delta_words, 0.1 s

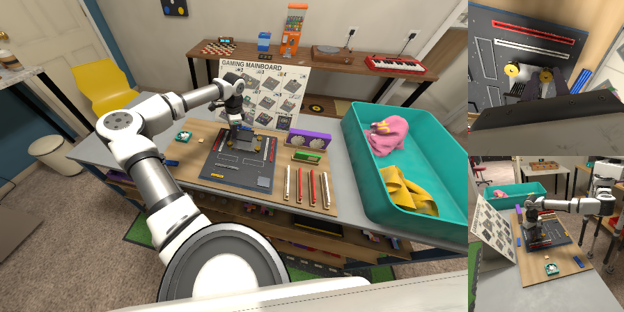R -3 484 530, -1 100 0, -18 0 98, 28. Base. Camera 1369, 0 77 63, 100 0 0

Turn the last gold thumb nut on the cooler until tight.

R right 0 tipaway 1 ccw 5 close 10
